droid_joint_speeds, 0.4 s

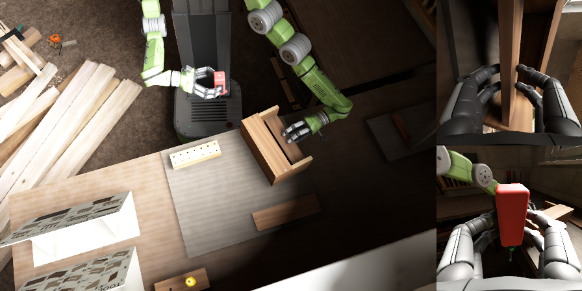R joints -4 -40 51 98 111 -103 52, 360 68 1071, 7 98 -16, 100 -7 0, 35, tips 18 -22 144, 18 28 147, -18 28 147, -18 -22 144. L joints 47 28 26 12 112 -129 107, 526 352 893, 42 -87 -28, 12 -25 96, 21, tips 18 18 147, 18 -19 146, -18 -19 146, -18 19 147. Torso joints 748. Base. Camera 1091 74 2208, -38 -1 -92, 2 100 -2

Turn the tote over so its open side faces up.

[0.00, 0.00, 0.00, 0.00, 0.00, 0.00, 0.00, 0.84, 0.000, 0.003, -0.002, 0.000, 0.000, 0.000, 0.000, 0.000, 0.000, 0.003, 0.000, -0.003, 0.00, 0.00, 0.00, 0.00, 0.00, 0.00, 0.00, 1.00, 0.000, -0.040, -0.019, 0.000, 0.054, -0.026, 0.000, 0.054, -0.026, 0.000, -0.056, -0.027, 0.000, 0.000, 0.000, 0.000]
